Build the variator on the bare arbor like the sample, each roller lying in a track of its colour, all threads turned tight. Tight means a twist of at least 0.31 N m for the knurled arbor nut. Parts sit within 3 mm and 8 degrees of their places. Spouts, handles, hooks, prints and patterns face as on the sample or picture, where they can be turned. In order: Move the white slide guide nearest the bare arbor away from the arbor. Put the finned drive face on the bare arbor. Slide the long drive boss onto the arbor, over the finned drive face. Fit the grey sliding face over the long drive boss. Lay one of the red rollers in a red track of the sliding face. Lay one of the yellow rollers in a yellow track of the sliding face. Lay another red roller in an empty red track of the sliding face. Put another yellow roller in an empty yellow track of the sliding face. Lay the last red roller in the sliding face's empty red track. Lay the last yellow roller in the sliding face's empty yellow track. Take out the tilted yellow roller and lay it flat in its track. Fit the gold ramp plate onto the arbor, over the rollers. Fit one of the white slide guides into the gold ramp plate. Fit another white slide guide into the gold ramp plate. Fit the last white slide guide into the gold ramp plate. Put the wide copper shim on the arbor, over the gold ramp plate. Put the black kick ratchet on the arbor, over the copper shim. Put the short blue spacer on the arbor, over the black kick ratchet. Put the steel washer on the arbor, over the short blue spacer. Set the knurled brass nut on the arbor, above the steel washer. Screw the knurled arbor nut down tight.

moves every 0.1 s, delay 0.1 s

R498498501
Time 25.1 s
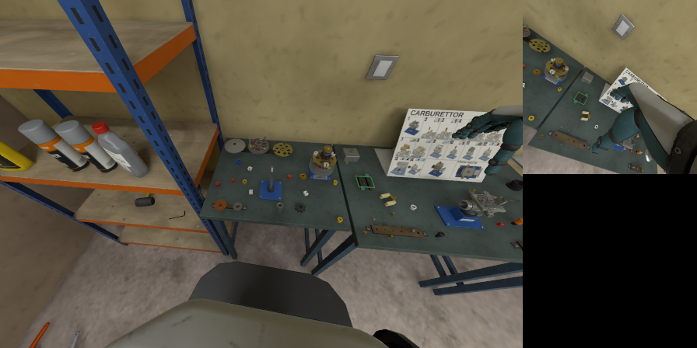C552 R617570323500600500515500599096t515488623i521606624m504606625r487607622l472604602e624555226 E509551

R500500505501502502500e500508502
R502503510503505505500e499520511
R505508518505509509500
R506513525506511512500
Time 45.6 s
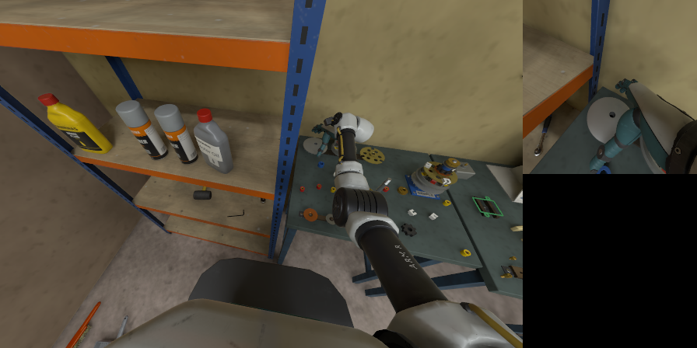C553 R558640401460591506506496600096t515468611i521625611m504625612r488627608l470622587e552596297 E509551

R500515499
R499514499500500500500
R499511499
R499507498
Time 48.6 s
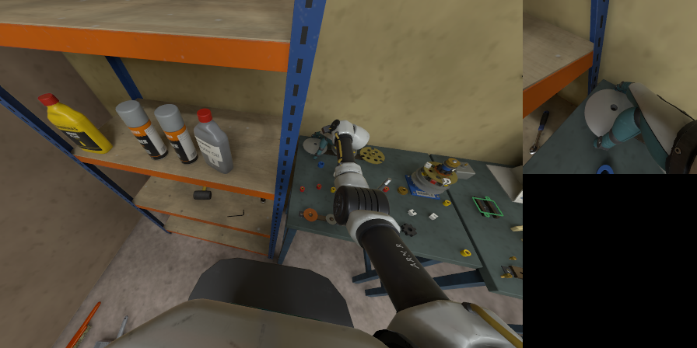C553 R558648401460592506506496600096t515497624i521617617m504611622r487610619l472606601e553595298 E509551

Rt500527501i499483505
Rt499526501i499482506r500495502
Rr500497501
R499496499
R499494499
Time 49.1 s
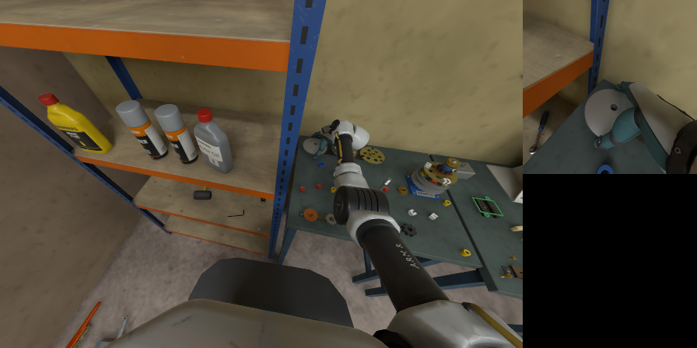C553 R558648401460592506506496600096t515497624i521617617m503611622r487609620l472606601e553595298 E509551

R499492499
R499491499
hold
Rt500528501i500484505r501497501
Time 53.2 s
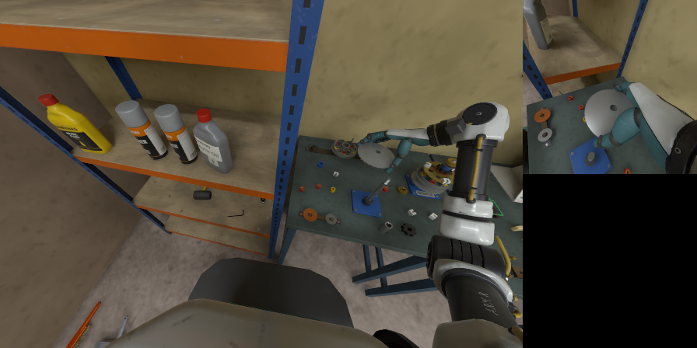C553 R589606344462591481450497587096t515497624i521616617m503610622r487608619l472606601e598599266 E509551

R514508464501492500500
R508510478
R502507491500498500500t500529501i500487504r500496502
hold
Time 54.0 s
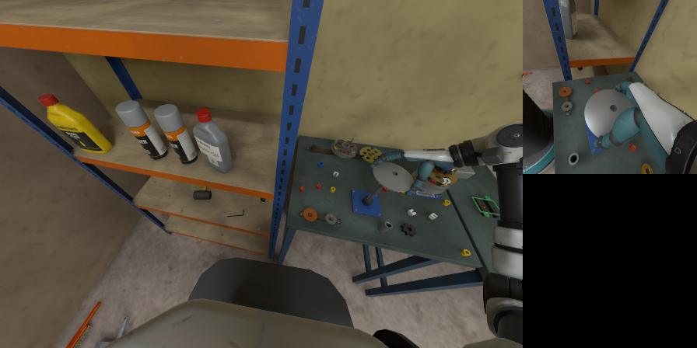C553 R596610328466591477440498580096t515496624i521616617m503610623r487608620l472606601e608595249 E509551

R498502500m501489501r501496501
R498506500
R498508500
R499509499
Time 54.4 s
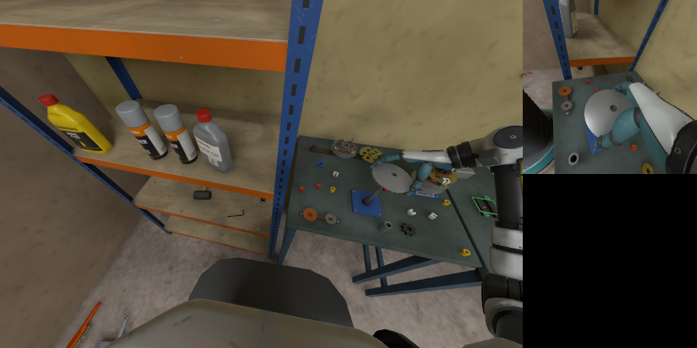C553 R596612329466591477440498580096t515496624i521616617m503610622r487608620l472606601e608596250 E509551

R499511499
R499512499
R498513499
R498515499
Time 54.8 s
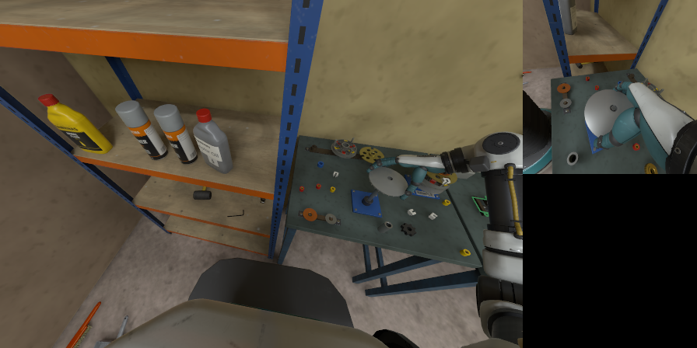C553 R596617328466591477440498580096t515496624i521616617m504610622r487608620l472606601e607598249 E509551

R499519499
R499520499
R499520499
R499520499
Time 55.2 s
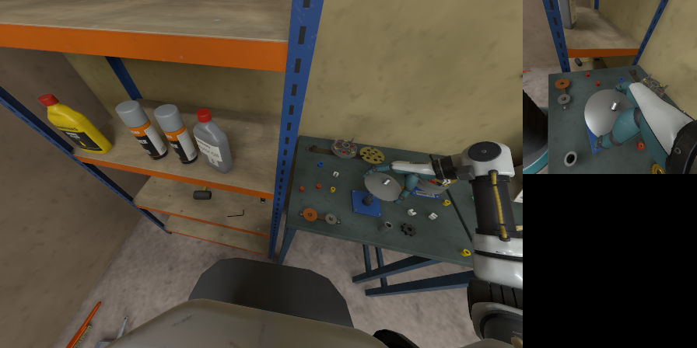C553 R596625328466591477440498580096t515496624i521616617m504610622r487608620l472606601e605601248 E509551

R499521499
R499521499
R499521499
R499520499
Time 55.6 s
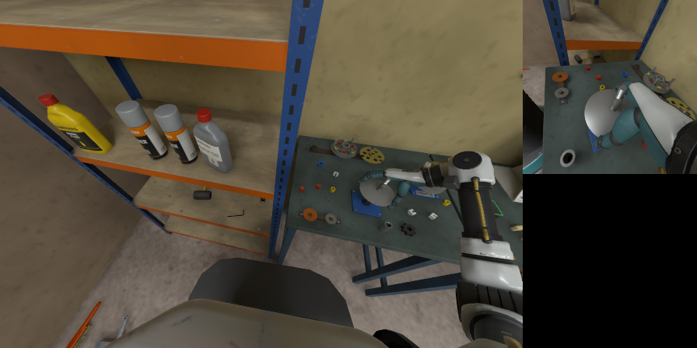C553 R596634329466591477440498580096t515496624i521616617m504610622r487608620l472606601e602605248 E509551

R499520499
R499516499
R499512499
R499506499
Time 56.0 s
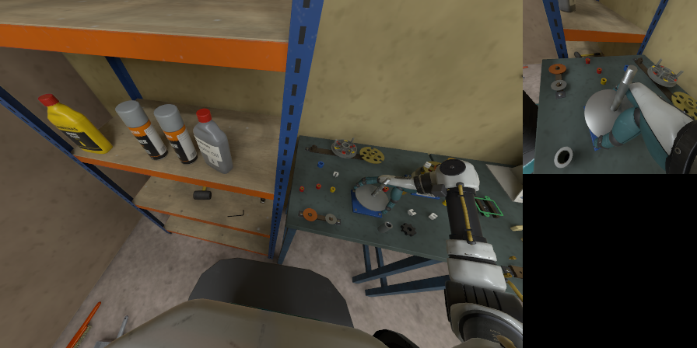C553 R596643328466591477440498580096t515496624i521616617m504610622r487608620l472606601e599608248 E509551

hold
hold
hold
R499498499t500514502i500494503m500494502r501497501
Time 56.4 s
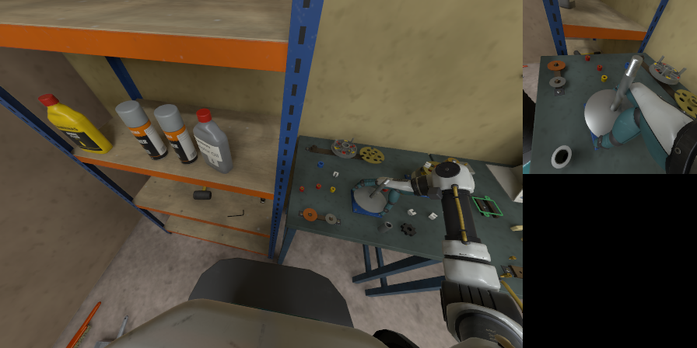C553 R596645329466591477440498580096t515496624i521616617m504610622r487608620l472606601e598609248 E509551

Rt501500500i500500501m500500501r500500501l500501500
Rt500498500i500502498m500502498r500502499l500502498
Rt500497500i500504497m500504497r500504497l500504497
Rt500490498i500511491m500510492r500510493l500509493
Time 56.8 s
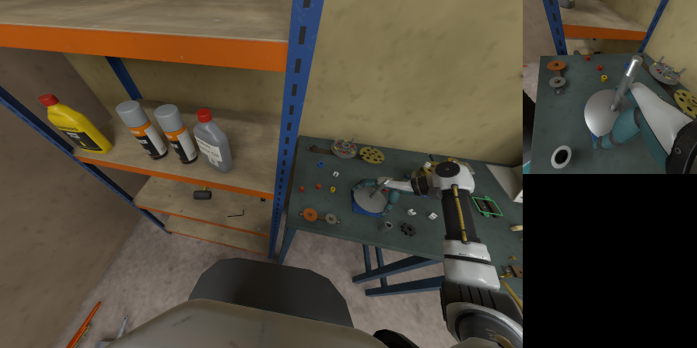C553 R596645329466591477440498580096t515493624i521618617m503612622r487610620l472607601e598609249 E509551

Rt500477489i500511491m501516487r501514490l499512490
Rt502475484m501513490r500510493
Rt500485490i500503498m501504498r500505497
Rt499497497i500498502m500497504r500501500
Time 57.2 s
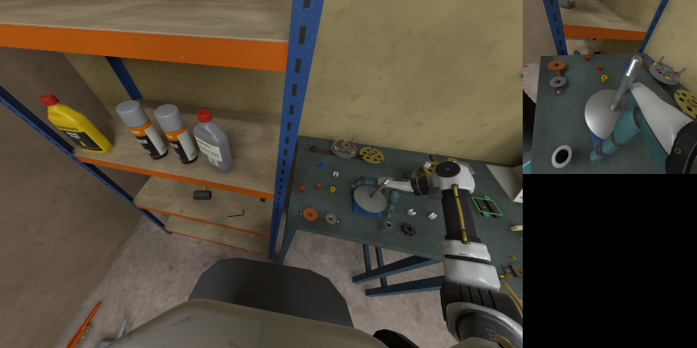C553 R596645329466591477440498580096t516472615i521628608m504627610r487623611l471619591e598609249 E509551

Ri500494506
Rt499502501
Rm500499501
Ri500498501
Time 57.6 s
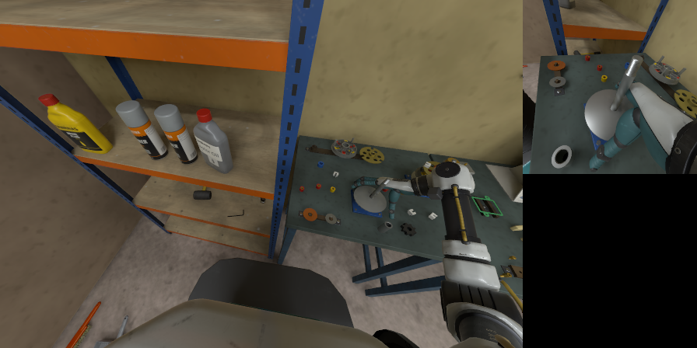C553 R596645329466591477440498580096t515469612i521625612m504624614r487624611l471620590e598609249 E509551

hold
R498498500
R497497502
R496494503
R497489502
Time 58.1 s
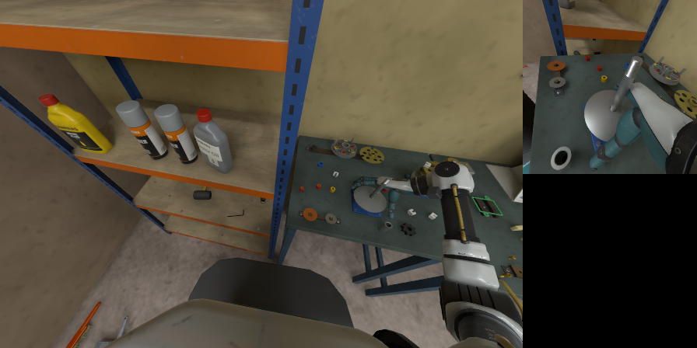C553 R596645329466591477440498580096t515470612i521622613m504624614r487624611l471620590e598609249 E509551

R500483501
R503477502
R507471505
R510466507
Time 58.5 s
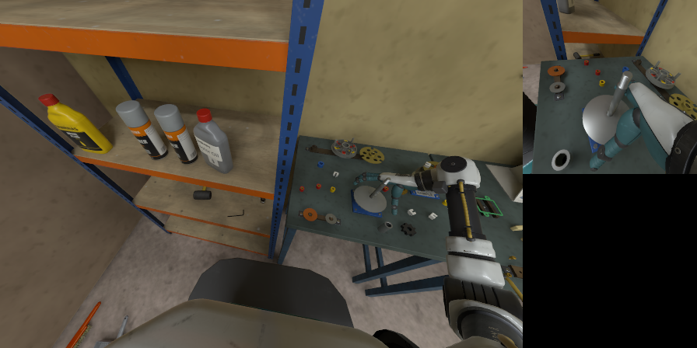C553 R596639330466591477440498580096t515470612i521623613m504624614r487624611l471620590e599607250 E509551

R511466508
R509471506
R505481503
R501490501
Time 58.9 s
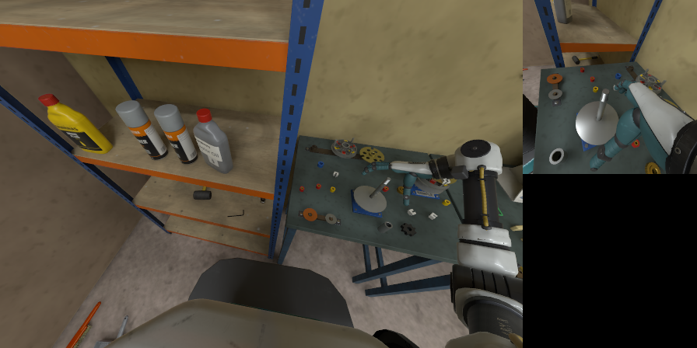C553 R600628333466591477440498580096t515470612i521623613m504624614r487624611l471620590e601602255 E509551

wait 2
R499498499
hold
Rt500502502i500498502m500499501r500498501
Rt501507505i501493506m501495504r500476507l500493506
Rt501512508i502492507m502489508r500436496l503462517
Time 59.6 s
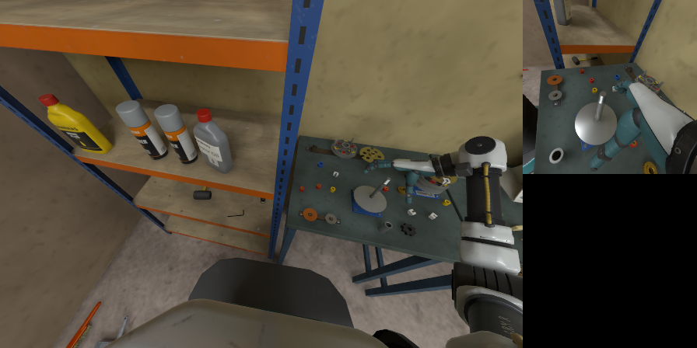C553 R601627333466591477440498580096t515470613i521622613m504623614r487623611l471620590e602601256 E509551

Rt502514508i503491507m502485509r502425470l506429501
Rt500512506i501488506m501488507r503445454l507429469
Rt500507503l505458458
Rt499503501r501495484l502490468
